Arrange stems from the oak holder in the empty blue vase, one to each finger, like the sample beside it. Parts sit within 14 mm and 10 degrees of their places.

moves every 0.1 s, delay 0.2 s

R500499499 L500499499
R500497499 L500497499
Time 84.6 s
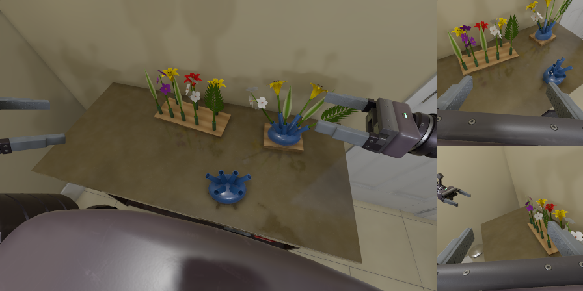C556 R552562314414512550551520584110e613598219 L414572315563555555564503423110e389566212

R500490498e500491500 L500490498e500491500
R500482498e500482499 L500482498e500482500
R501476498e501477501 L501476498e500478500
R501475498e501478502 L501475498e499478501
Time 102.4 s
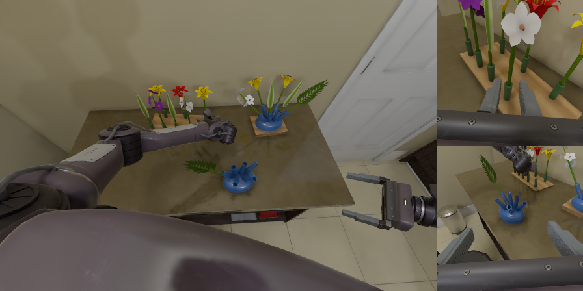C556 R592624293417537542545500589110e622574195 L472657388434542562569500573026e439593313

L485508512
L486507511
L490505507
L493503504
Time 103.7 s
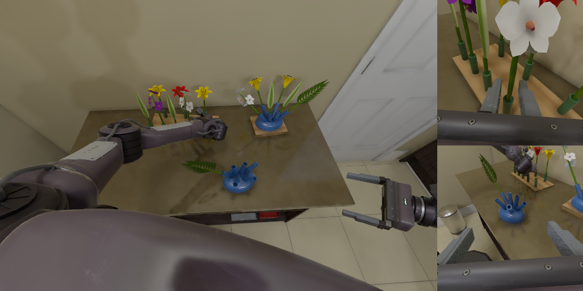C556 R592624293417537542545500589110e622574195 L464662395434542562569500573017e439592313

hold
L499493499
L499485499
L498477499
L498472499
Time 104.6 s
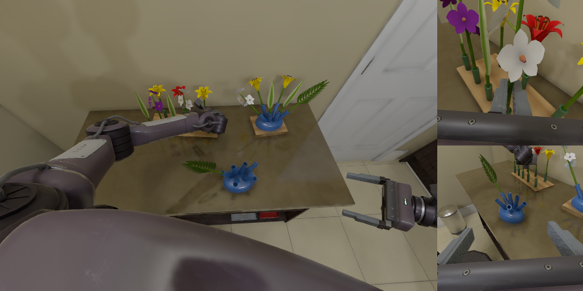C556 R592624293417537542545500589110e622574195 L465648395434542562569500573007e432589314

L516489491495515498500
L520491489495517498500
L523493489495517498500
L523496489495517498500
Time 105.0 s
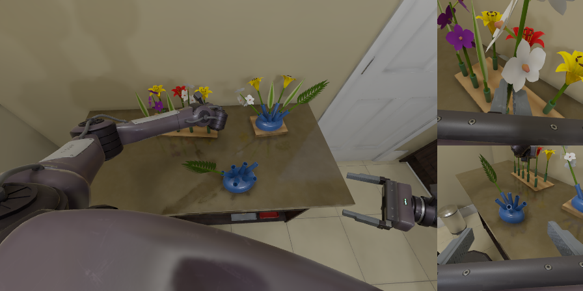C556 R592624293417537542545500589110e622573195 L470641392447547570581503559007e424588312

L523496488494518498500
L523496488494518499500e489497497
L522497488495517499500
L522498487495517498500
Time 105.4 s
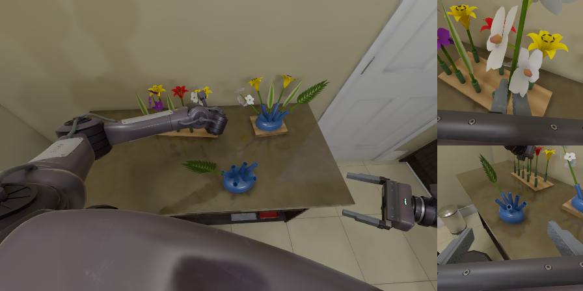C556 R592624293417537542545500589110e622573195 L480639388465554577592505538007e420586312

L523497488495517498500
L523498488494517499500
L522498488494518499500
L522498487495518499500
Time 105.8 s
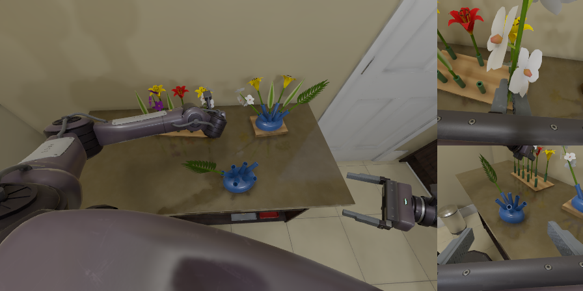C556 R592624293417537542545500589110e622573195 L492638382490561578599505509007e416584311

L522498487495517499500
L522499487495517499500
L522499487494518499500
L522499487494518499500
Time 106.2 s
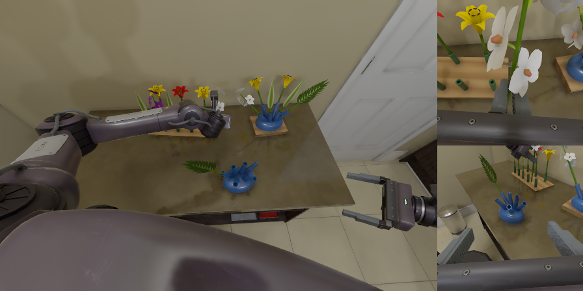C556 R592624293417537542545500589110e622573195 L502638377511568573598504482007e414581311

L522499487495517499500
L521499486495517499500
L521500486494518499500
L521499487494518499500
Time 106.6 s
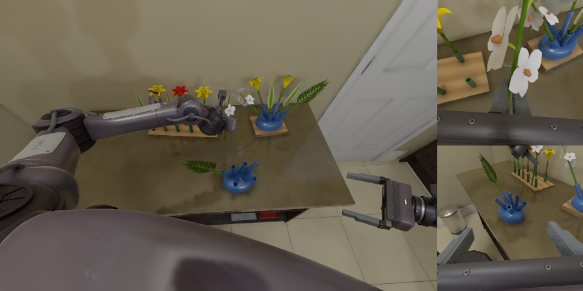C556 R592624293417537542545500589110e622573195 L511638372528572563591501459007e414580312

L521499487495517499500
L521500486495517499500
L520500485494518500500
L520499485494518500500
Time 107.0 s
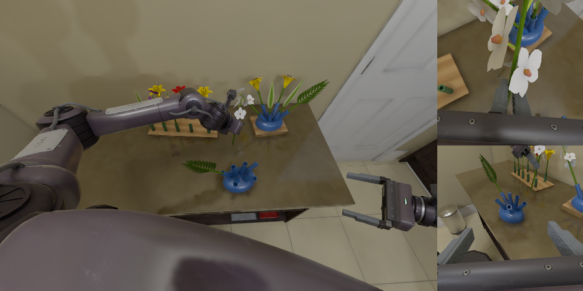C556 R592624293417537542545500589110e622573195 L522638365545577545575495434007e417579314

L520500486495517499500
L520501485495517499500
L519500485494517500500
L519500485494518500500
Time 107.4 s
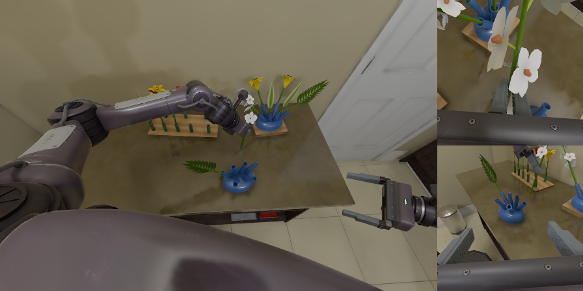C556 R592624293417537542545500589110e622574195 L532638359555580525555488417007e424578317

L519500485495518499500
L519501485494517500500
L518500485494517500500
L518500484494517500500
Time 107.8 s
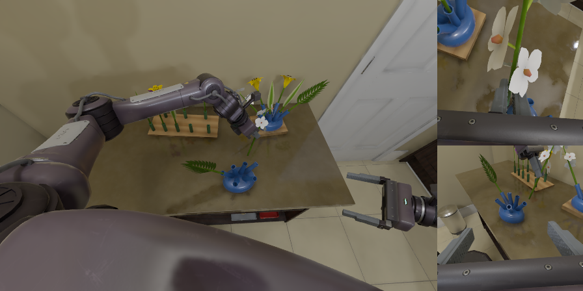C556 R592624293417537542545500589110e622574195 L541639353559581502531480407007e434576321

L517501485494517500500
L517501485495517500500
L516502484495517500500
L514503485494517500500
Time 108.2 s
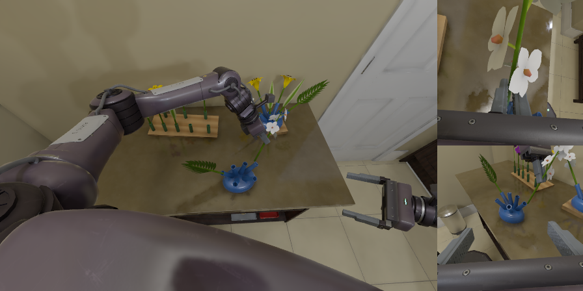C556 R592624293417537542545500589110e622574195 L549639346556580479506471404007e448573324

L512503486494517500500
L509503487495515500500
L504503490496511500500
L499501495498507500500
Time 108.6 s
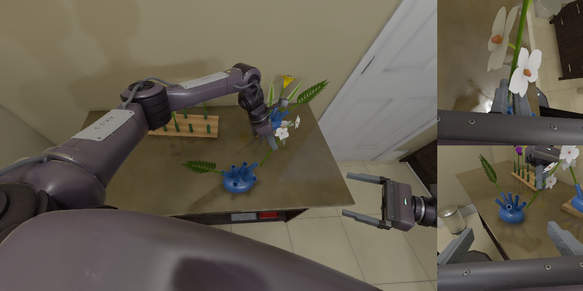C556 R592624293417537542545500589110e622574195 L556641340548577458481463409007e468568323

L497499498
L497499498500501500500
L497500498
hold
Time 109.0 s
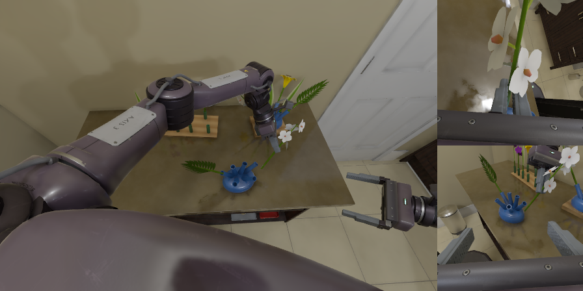C556 R591624293417537542545500589110e621574195 L557642339544576452473461412007e476566321

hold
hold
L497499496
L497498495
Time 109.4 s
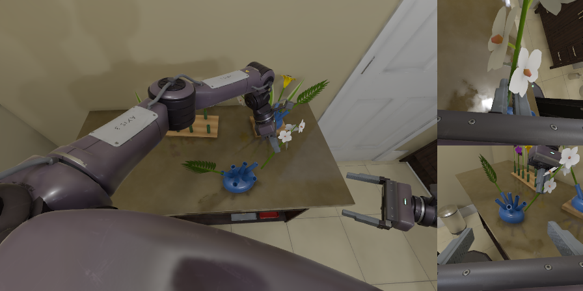C556 R592624293417537542545500589110e622574195 L557642339544576452473460412007e476566320

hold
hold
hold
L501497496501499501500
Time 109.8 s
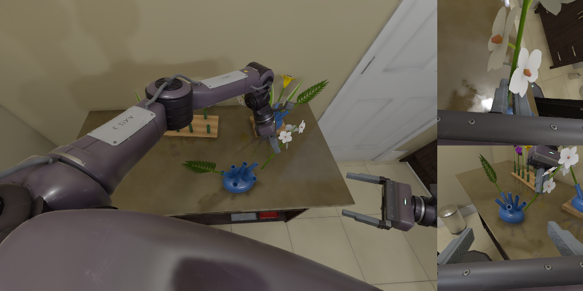C556 R592624293417537542545500589110e622574195 L557642338544576452473460412007e475566321

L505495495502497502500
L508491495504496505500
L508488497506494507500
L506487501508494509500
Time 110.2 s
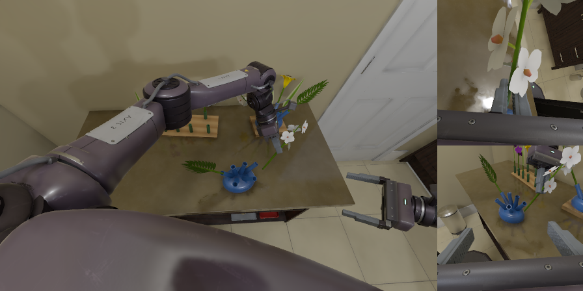C556 R592624293417537542545500589110e622574195 L559640337542579456478462410007e474565321

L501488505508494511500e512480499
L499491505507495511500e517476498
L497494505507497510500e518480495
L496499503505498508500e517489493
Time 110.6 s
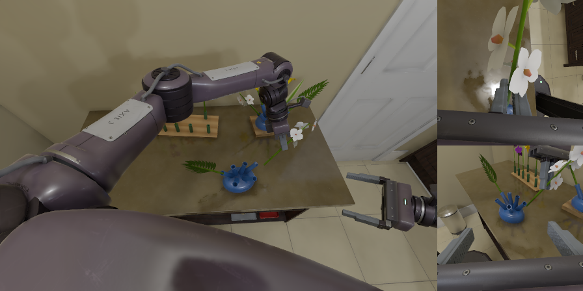C556 R592624293417537542545500589110e622574195 L561635339532589469491470405007e476558322

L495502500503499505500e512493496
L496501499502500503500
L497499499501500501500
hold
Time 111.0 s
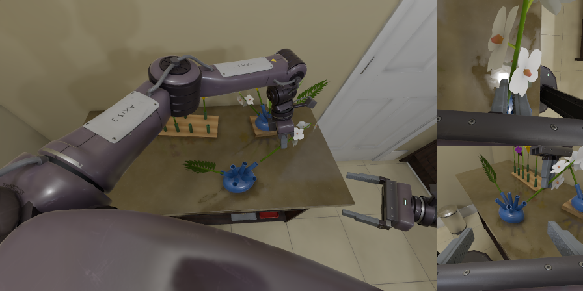C556 R591624293417537542545500589110e621574195 L560636340525594475495475403007e480554321

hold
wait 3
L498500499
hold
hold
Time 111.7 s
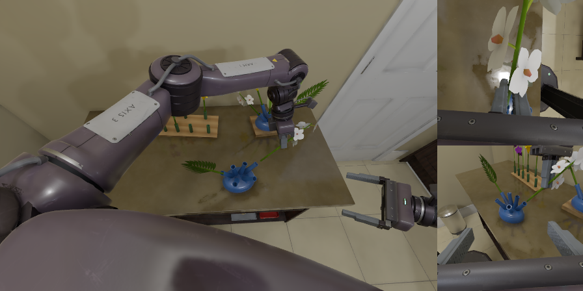C556 R591624293417537542545500589110e621574195 L560636341524594475495475403007e480554320

hold
L495503497
L491508496
L489511496
L489511496
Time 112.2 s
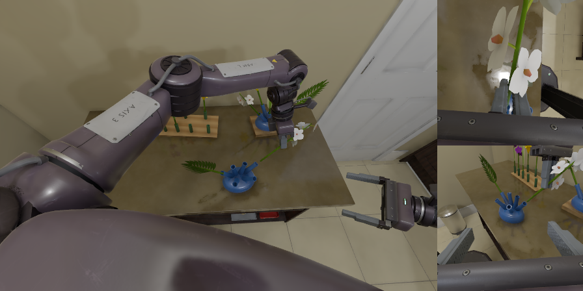C556 R591625293417537542545500589110e621574195 L559637340524594475495475403007e478555321

L488512495
L487514495
L486517495499500501500
L486518495
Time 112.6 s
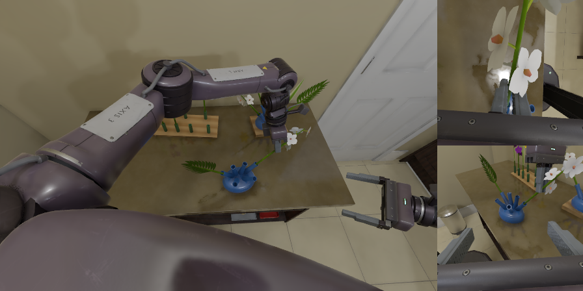C556 R591624293417537542545500589110e622574195 L555643339524594475495475403007e473559323

L487517496500500502500
L489514496500500502500
L493507497
hold
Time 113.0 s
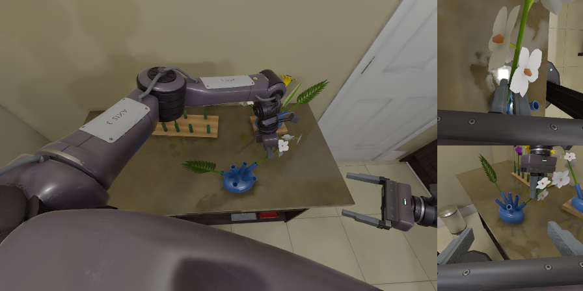C556 R592624293417537542545500589110e622574195 L550651337522594474496475403007e471563323

hold
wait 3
L499498499
hold
hold
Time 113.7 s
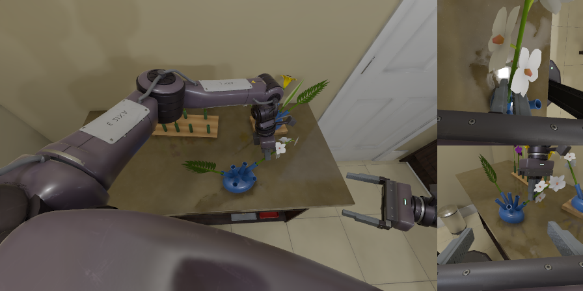C556 R592624293417537542545500589110e622574195 L549652337522594474496474403007e470563323

hold
L499499499500500500519
hold
hold
L498499499
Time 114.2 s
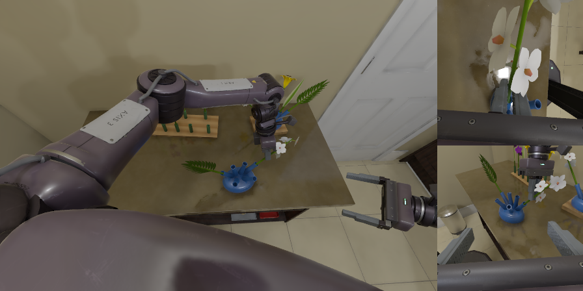C556 R592624293417537542545500589110e622574195 L549652337522594474496474403009e471563323

hold
hold
hold
hold
L498501499501498500500
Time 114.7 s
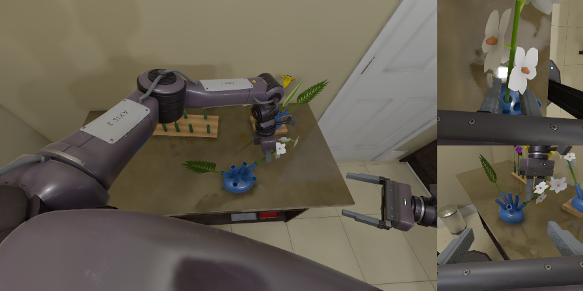C556 R592624293417537542545500589110e622574195 L549652337522594474496474403026e471563323

L497502499504496499500
L496504499507492498500
L494505499509489497500
L494506499511488496500
L494506498512487495500
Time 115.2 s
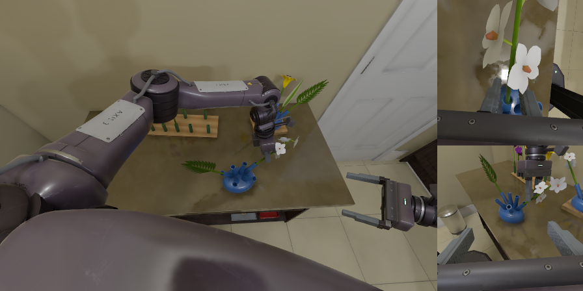C556 R591624293417537542545500589110e621574195 L548654337525595483504482402026e462565325

L495506498512486496500
L495506499512487496500
L494506500512488496500
L494505499510488497500
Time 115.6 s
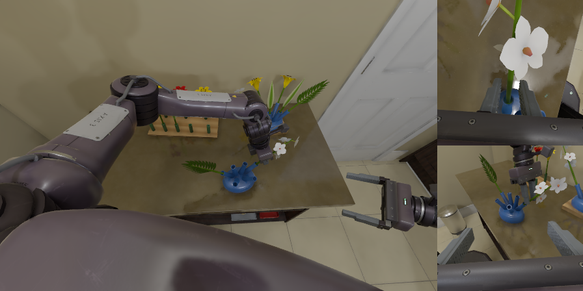C556 R592624293417537542545500589110e622574195 L547656337532594506523498403026e453569325

L495503499508491497500
L496502499505494498500
hold
hold
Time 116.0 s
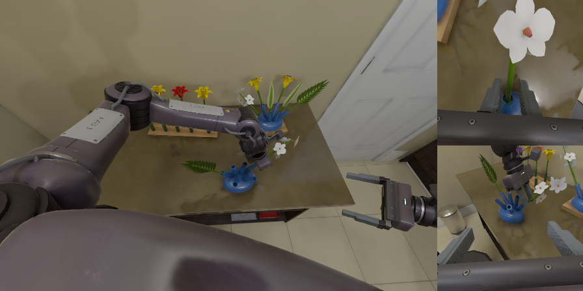C556 R592624293417537542545500589110e622574195 L545659337534591524538510408026e449572324

hold
L499499499501500500482
hold
L499499499
